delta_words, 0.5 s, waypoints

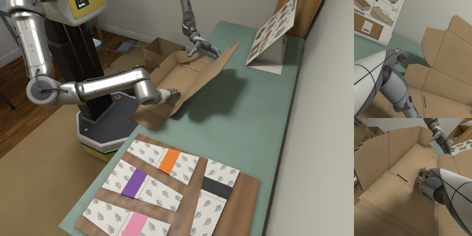R -69 743 687, 4 100 3, 48 -4 88, 39, tips 31 106 100, 29 155 105, 5 167 109, -19 156 105. L 139 682 989, -17 46 -87, -98 0 19, 104, tips 6 39 115, 25 -142 112, 7 -143 112, -11 -143 108. Base. Camera 1525, 0 76 65, 100 0 0

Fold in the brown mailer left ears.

R left 4 down 15 near 4 tipnear 4 tipleft 4 close 13t498493508i500502498m500470524r501499501 L right 7 down 2 away 20 cw 20t500500500i500500500m500500500r500500500 B500500500
